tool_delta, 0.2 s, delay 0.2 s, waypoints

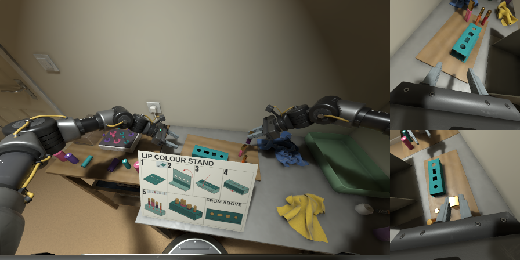R 276 487 442, -65 73 22, 32 0 95, 19. L -102 548 450, 77 64 2, 3 0 -100, 60. Base. Camera 1461, 0 72 70, 100 0 0

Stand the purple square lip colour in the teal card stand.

R564450559501500500495 L500500500500500500500 B500500500
